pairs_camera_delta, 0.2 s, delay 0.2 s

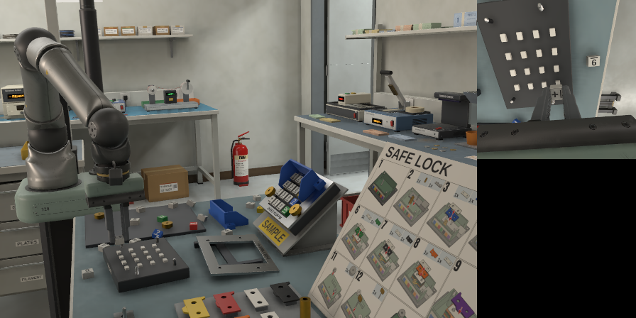R -246 156 1030, 3 98 22, -92 11 -37, 17. Base. Camera 428, -3 -98 -21

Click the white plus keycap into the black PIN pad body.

position x=+0 y=+6 z=-3 rotation rx=-0.4 ry=-0.6 rz=-0.2 grip=-9 | base forward=+0 left=+0 turn_left=+0.0
